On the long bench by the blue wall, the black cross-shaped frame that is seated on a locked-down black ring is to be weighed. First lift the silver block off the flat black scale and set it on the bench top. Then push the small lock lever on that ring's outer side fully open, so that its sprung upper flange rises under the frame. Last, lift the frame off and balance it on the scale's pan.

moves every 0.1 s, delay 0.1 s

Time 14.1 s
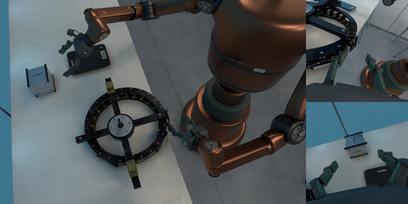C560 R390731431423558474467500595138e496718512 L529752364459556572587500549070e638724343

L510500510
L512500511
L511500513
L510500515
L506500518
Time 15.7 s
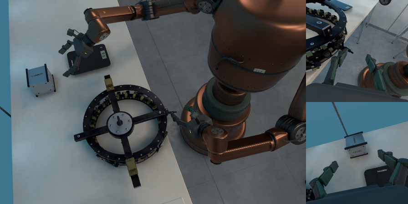C560 R391730431423558473467500594138e496718512 L535752376458556572587500550070e646730345

R527481462500494500500 L535472474e526494486
R533479456500493500500 L544467473e533493484
R536478454500492500500 L547465476e536490485
R540481455500491500500 L545467480e534491487
R542482456500490500500 L540471483
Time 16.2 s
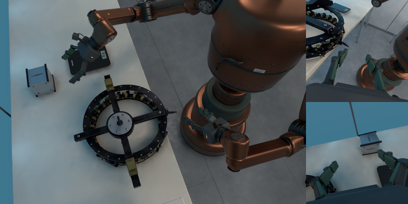C560 R403723414425557467459500591138e492717507 L551740365458556572587500550070e659727338

R544486458500489500500 L530480488
R546488459500488499500 L520487492
R549491461500487499500e496503487
R551493464499486499500 L503497499
R554497467500485500500
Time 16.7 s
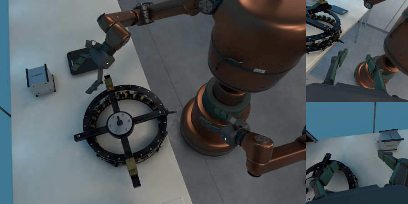C560 R424716394432557454444499583138e488717501 L563731360458556572587500550070e669724335

R555498469500485500500
R557501471500484500500
R557504474499484499500
R558507477499483499500
R558508480500483499500
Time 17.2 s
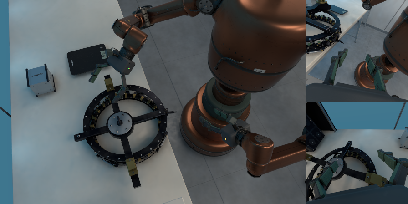C560 R450716380445557439426499567138e489719497 L563731360459556572587500550070e669724335

R554509484500485500500
R546509487500487500500
R534508491500490499500
R521504495500493499500
R511502498
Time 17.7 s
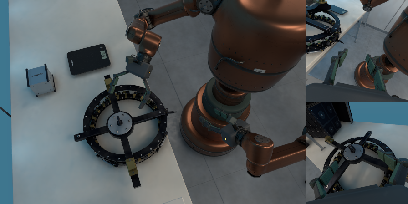C560 R473720373460557429413500549138e491722497 L563731360459556572587500550070e669724335

hold
L501500500
hold
hold
hold
R498503496
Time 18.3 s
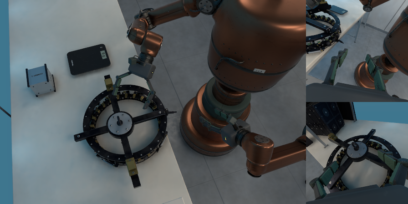C560 R476720372462558427411500546138e491723497 L563731360459556572587500550070e669724335

R495508490
R490516479
R487523471500499500500
R484526467
R485525469
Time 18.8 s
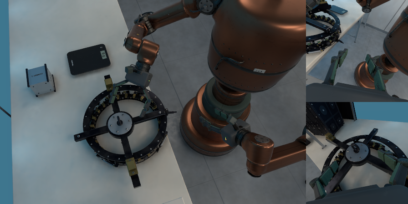C560 R472727364463558427411500546138e491725492 L563731360459556572587500550070e669724335

R487520474
R490516479
R493511486
R496507491500500500467
R497504495
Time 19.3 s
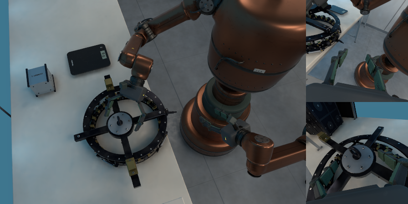C560 R466735353463558427411500545138e492728483 L563731360459556572587500550070e669724335

hold
hold
hold
hold
R501494500
